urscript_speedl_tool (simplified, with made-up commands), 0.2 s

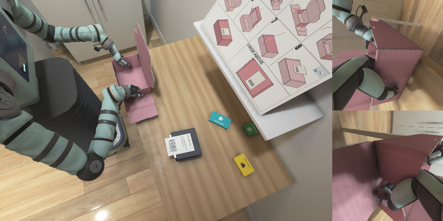R -126 748 413, 76 65 8, -35 30 88, 0, tips 14 26 103, 17 36 103, 5 35 103. L -214 730 602, 57 80 20, -41 7 91, 27, tips 13 -23 104, 18 -63 105, 4 -61 105. Base. Camera 1506, 1 92 39, 100 -1 0

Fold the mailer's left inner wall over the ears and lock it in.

right: speedl(in_tool([0.000, 0.000, 0.000, 0.00, 0.00, 0.00]), a=5)
right: rq_move(255)
right: set_thumb([0.000, 0.000, 0.000])
right: set_index([0.000, 0.000, 0.000])
right: set_middle([0.000, 0.000, 0.000])
left: speedl(in_tool([-0.008, 0.012, 0.020, -0.02, -0.01, 0.23]), a=5)
left: rq_move(194)
left: set_thumb([0.000, -0.016, -0.005])
left: set_index([0.000, 0.012, -0.005])
left: set_middle([0.000, 0.008, 0.001])
set_base([0.000, 0.000, 0.00])
